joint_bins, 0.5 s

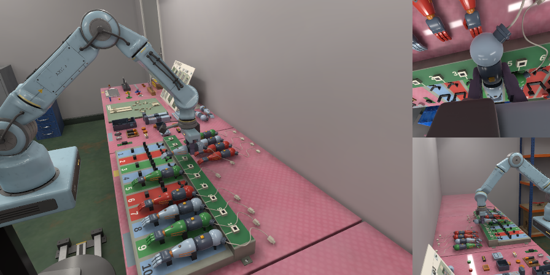R joints 3 44 -2 98 -11 46 -17, 597 -41 59, -2 -1 -100, 1 -100 1, 31. Torso joints 513. Base. Camera 360 -822 492, 33 84 -44, 92 -38 -3

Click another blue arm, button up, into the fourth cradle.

132 100 129 205 142 72 140 0 128 128 128 128
